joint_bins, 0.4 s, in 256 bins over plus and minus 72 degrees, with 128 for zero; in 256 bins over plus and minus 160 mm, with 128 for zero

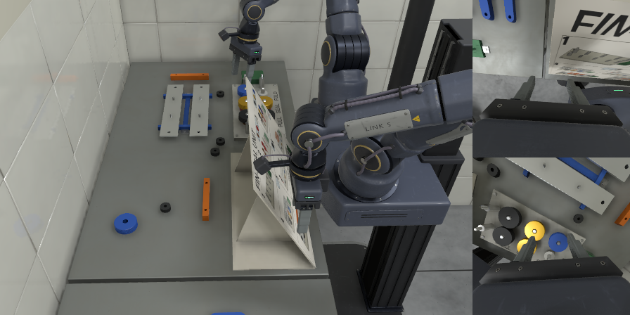R joints 80 20 61 123 -43 42 -25, 347 -346 973, 14 10 -99, 54 -84 -1, 65. L joints -48 -22 -55 132 -42 66 14, 251 327 1044, 0 0 -100, 0 -100 0, 65. Torso joints 579. Base. Camera 406 976 1759, -2 -76 -65, -100 3 0

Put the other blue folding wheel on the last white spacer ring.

73 144 108 119 111 147 213 150 128 128 127 128 128 127 128 150 129 128 128 128
